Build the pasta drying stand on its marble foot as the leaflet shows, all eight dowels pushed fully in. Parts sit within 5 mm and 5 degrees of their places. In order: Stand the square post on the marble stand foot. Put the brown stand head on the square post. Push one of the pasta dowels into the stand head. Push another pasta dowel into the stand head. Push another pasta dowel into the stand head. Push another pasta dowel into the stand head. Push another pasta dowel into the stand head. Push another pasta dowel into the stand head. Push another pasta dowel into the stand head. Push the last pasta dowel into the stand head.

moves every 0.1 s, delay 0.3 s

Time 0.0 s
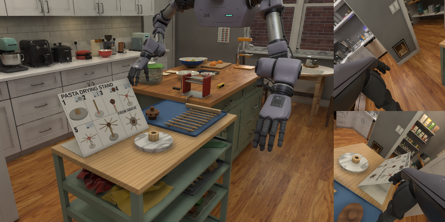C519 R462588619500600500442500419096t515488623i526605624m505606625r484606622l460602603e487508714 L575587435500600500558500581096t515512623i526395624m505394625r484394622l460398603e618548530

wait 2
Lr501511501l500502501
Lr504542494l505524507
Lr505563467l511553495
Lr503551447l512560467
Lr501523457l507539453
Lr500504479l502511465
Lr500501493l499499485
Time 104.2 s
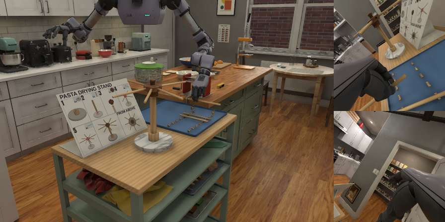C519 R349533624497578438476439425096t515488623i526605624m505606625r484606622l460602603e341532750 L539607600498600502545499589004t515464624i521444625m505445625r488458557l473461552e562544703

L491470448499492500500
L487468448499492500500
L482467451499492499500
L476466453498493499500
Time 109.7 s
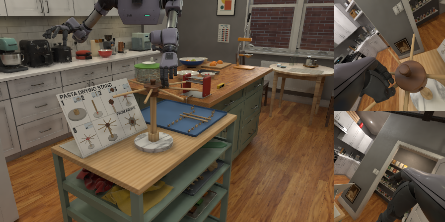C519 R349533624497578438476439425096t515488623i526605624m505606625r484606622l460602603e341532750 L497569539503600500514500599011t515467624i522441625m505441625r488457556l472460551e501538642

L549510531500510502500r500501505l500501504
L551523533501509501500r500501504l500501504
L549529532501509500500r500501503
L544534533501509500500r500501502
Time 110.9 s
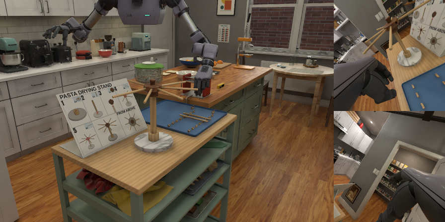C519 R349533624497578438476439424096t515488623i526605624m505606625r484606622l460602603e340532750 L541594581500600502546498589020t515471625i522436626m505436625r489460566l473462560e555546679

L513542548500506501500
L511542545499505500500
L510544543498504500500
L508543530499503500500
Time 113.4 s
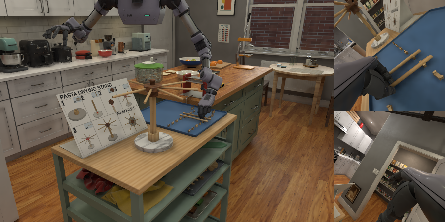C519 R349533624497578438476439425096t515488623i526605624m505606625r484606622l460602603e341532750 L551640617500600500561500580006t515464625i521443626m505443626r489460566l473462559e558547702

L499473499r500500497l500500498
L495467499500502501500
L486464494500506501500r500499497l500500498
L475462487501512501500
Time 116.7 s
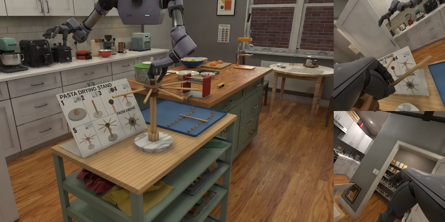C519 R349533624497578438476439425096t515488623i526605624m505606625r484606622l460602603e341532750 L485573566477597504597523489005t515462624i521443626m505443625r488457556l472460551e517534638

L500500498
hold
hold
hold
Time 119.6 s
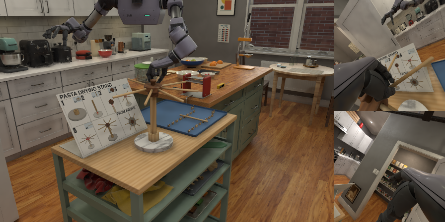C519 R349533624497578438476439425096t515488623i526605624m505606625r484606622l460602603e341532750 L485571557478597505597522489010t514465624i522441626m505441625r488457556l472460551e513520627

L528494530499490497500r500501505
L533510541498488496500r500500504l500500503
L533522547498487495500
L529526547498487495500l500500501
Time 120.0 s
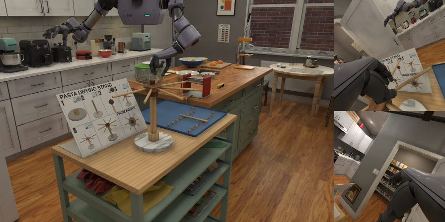C519 R349533624497578438476439425096t515488623i526605624m505606625r484606622l460602603e340532750 L491561561480598502598520495020t515471624i522436626m505436625r489460563l473462557e519528633

L525530544498488495500
L525534544499488495500
L524536541500487496500
L526539537500486496500
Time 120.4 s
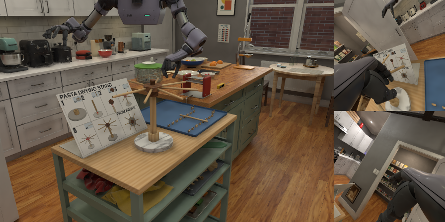C519 R349533624497578438476439424096t515488623i526605624m505606625r484606622l460602603e340532750 L504571580488599495598513514020t515471625i522436626m505436625r489460566l473462559e538544657

L529541528502484496500
L532543520503482498500
L535545515503482499500
L537545512503482499500
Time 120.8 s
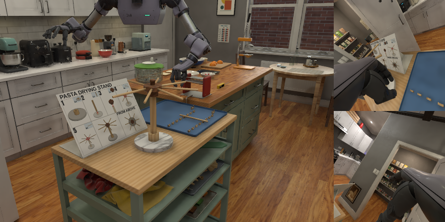C519 R349533624497578438476439424096t515488623i526605624m505606625r484606622l460602603e340532750 L515587597496600493594506533020t515471625i522436626m505436625r489460566l473462559e555547683

L536546511503481499500
L534546511502481499500
L532548511501481499500
L528548511501482500500
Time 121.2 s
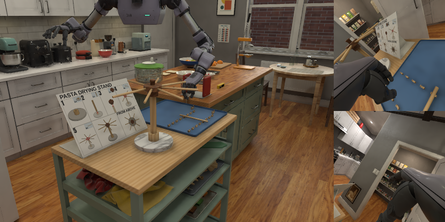C519 R349533624497578438476439425096t515488623i526605624m505606625r484606622l460602603e341532750 L531607604499600498581502559020t515471625i522436626m505436625r489460566l473462559e561545695

L518544507500488500500
L510539503500494499500
L503530500
L500521500
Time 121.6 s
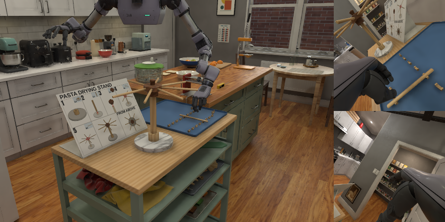C519 R349533624497578438476439425096t515488623i526605624m505606625r484606622l460602603e341532750 L544627609499600501563500578020t515471625i522436626m505436625r489460566l473462559e559546700

L500512500
L500506499
L500502499
hold
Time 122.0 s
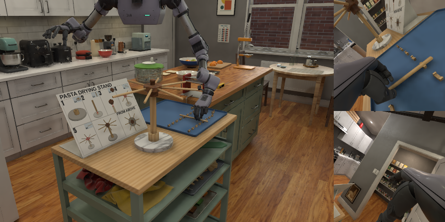C519 R349533624497578438476439425096t515488623i526605624m505606625r484606622l460602603e341532750 L545639609500600501560500580020t515471625i522436626m505436625r489460566l473462559e553550697

hold
Lt500496500i500505500m500504500
L500501501t500494500i499506500m500505500
Li499507500m500505500
Lt500495500i499507500m500505500
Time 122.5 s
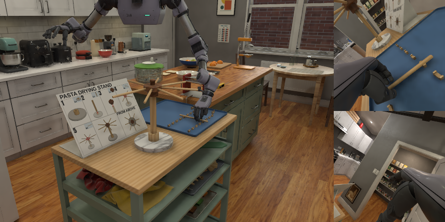C519 R349533624497578438476439425096t515488623i526605624m505606625r484606622l460602603e341532750 L545640609500600500560500580020t515471625i522436626m505436625r489460566l473462559e552551696

Lt500495500i499507499m500505500
L501500500t500497500i500502499m500505500
L501500500t500496499i500505498m500502499
Lt501489496i499508497m500504497r500500499l500500499
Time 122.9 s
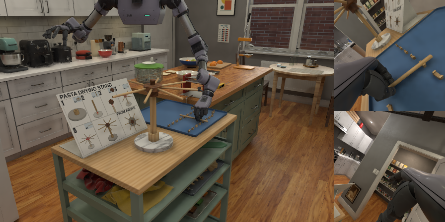C519 R349533624497578438476439425096t515488623i526605624m505606625r484606622l460602603e341532750 L545640609500600500560500580008t515465625i521443627m505442626r489460566l473462559e552551696

Lt502483494i499512496m500507496r500500497l500500497
Lt502482493i499513496m500508496
L500493500r500500497
L500482500r500500497l500500498
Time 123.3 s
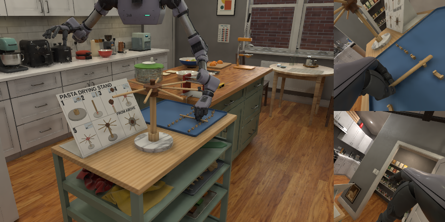C519 R349533624497578438476439425096t515488623i526605624m505606625r484606622l460602603e341532750 L545640609500600500560500580006t515464625i521443626m505443625r489460565l473462559e552551696

L499471500l500500498
L495463498501500501500r500500497l500500498
L488457495503501501500r500499497l500499498
L480451490505501501500
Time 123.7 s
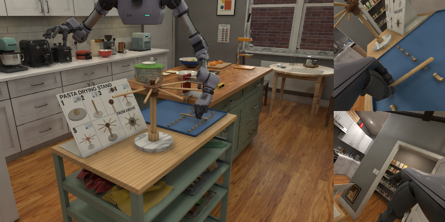C519 R349533624497578438476439425096t515488623i526605624m505606625r484606622l460602603e341532750 L545635609500600500560500580005t515464624i521444626m505444625r489460561l473462556e554550698

L474448486506500501500r500499498l500499498
L471447485507499500500
L470449486506499500500
L468449486505498501500r500499499l500499499
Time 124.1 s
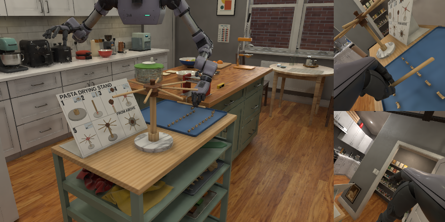C519 R349533624497578438476439425096t515488623i526605624m505606625r484606622l460602603e341532750 L539615606499600505561496579005t515464624i521444626m505444625r488459558l473462553e560546700

L468450486504497501500
L467449484504496501500
L466452482505496502500
L464454478504495503500
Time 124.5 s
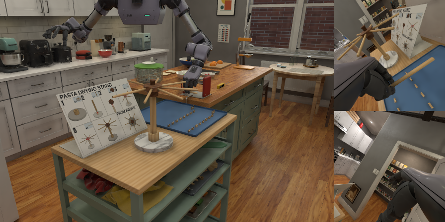C519 R349533624497578438476439425096t515488623i526605624m505606625r484606622l460602603e341532750 L526592600499599513559490580005t515464624i521444626m505444625r488458556l472461552e558547693

L462460474504494503500
L459467471504493503500
L455473467503492503500
L453481465503491502500
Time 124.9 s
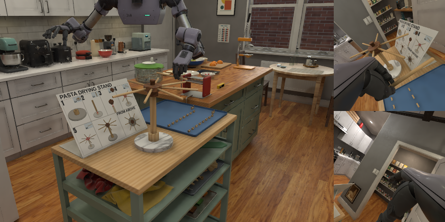C519 R349533624497578438476439425096t515488623i526605624m505606625r484606622l460602603e341532750 L511572592494598518553487584005t515464624i521444626m505444625r488458556l472460552e544552679

L451487463503490500500
L449492462503490497500
L450496463503491495500
L449499463503491494500
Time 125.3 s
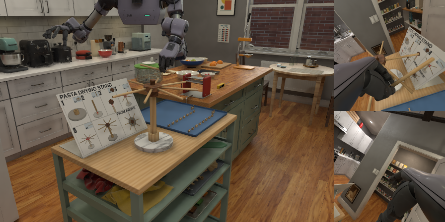C519 R349533624497578438476439425096t515488623i526605624m505606625r484606622l460602603e341533750 L491561578488597522542485590005t515464624i521444626m505444625r488458556l472460552e516552660

L450503461502491493500
L452508459500492492500
L460515460498492491500
L471524463496492491500
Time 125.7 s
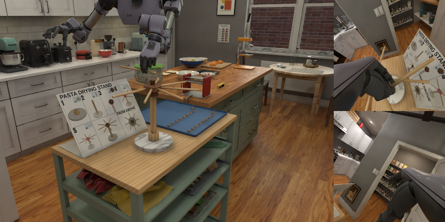C519 R349533624497578438476439425096t515488623i526605624m505606625r484606622l460602603e341533750 L470559562490596527528477593005t515464624i521444626m505444625r488458556l472460552e489540647

L484528473496495493500
L496526485496498496500
L504520494497499498500
L505513498
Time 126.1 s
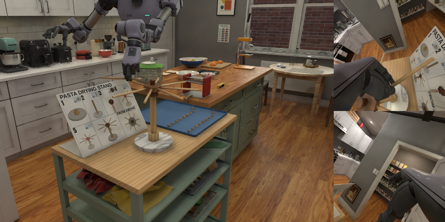C519 R349533624497578438476439425096t515488623i526605624m505606625r484606622l460602603e341532750 L454566545500597525514475596005t515464624i521444626m505444625r488458556l472460552e476522636

L503506499
hold
hold
hold
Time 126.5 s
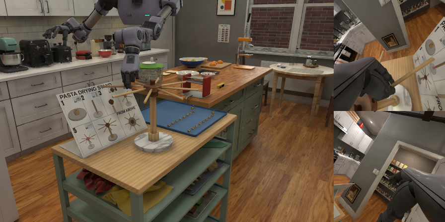C519 R349533624497578438476439425096t515488623i526605624m505606625r484606622l460602603e341532750 L455573543502597523512477597005t515464624i521444626m505444625r488458556l472460552e476518634

L505500499500497503500
L509500499500495505500
L510500499500496504500
L507500500
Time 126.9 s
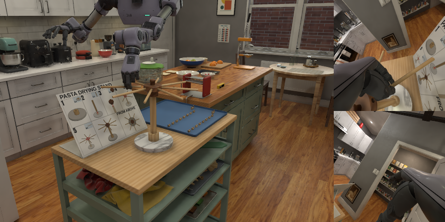C519 R349533624497578438476439425096t515488623i526605624m505606625r484606622l460602603e341532750 L455573543501597522512478597005t515464624i521444626m505444625r488458556l472460552e476519634

L507500500
L506500500t504482494m500507497r500499500l500499499
L504499499
L502500499
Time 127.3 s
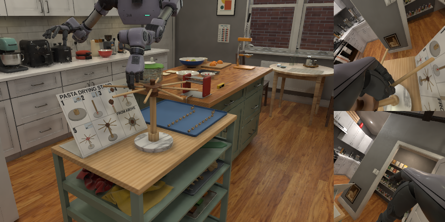C519 R349533624497578438476439425096t515488623i526605624m505606625r484606622l460602603e341532750 L459573542496597522508478597005t515464624i521444626m505444625r488458556l472460552e479522635

hold
hold
hold
L505499500500501501500
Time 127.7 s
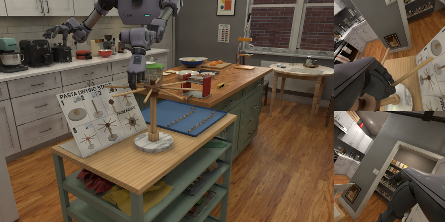C519 R349533624497578438476439425096t515488623i526605624m505606625r484606622l460602603e341532750 L461573542496597522508478597005t515464625i521444626m505444625r488457556l472459551e480522635

L509499500500502501500
L512500500
L511500500501501501500
L511500499
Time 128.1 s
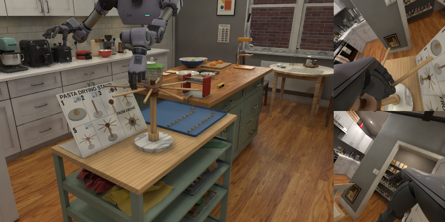C519 R349533624497578438476439425096t515488623i526605624m505606625r484606622l460602603e341532750 L462573542495597522509478597005t516464625i521444626m505444625r488457556l472459551e480523635

L508499499500501500500
hold
hold
L498501500
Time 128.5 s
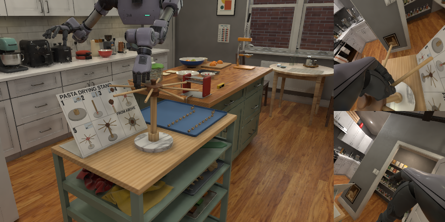C519 R349533624497578438476439425096t515488623i526605624m505606625r484606622l460602603e341532750 L466573542495597523511477597005t516464625i521444626m505444625r488457556l472459551e484524634

L497500500
hold
L499500500t502482493i499512495m500506497
hold
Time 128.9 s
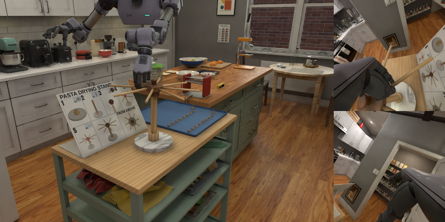C519 R349533624497578438476439425096t515488623i526605624m505606625r484606622l460602603e341532750 L466573542495597523512478597005t516464625i521444626m505444625r488457556l472459551e484524634

hold
hold
hold
L501500500t502487496i499509497m500505498
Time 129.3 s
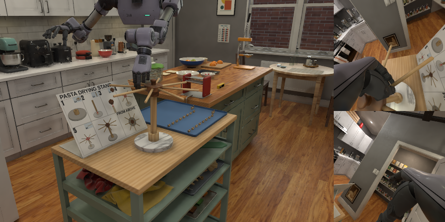C519 R349533624497578438476439425096t515488623i526605624m505606625r484606622l460602603e341532750 L466573542495597523512478597005t515464624i521444626m505444625r488457556l472459551e483524634

Lt501495499i500503499m500502499
L502500500t500501500i500499500m500499500
hold
L501499500i500499500m500499500
L500497500t500500499m500499500
L500489500t500503500i500497500m500497500
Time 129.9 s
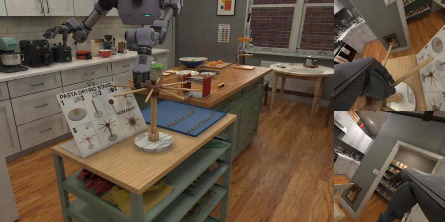C519 R349533624497578438476439425096t515488623i526605624m505606625r484606622l460602603e341532750 L466573542495597523512478597007t515465625i521443626m505443625r488457556l472459551e484524634

L499480500t500507500i501493499m500494500r500501503l500501502
L497473500t500509500i501490499m500491500r500501505l501502505
L493470501t500510500i501489499m500489500r500501505l501503506
L485469501t500510500i501489500m500489500r500501505l500502506
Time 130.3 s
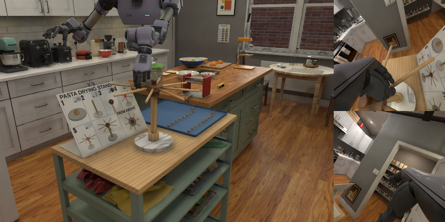C519 R349533624497578438476439425096t515488623i526605624m505606625r484606622l460602603e341532750 L467571542495597523512478597010t515466624i521442626m505441625r488457556l472459551e484524634

L479470501t500511500i501489500m500489500r500501504
L476471502t500511500i501489500m500489500r500501504
L477473502t500511500i501490500m500489500l500500501
L482479502t500507500m500493500l500500501
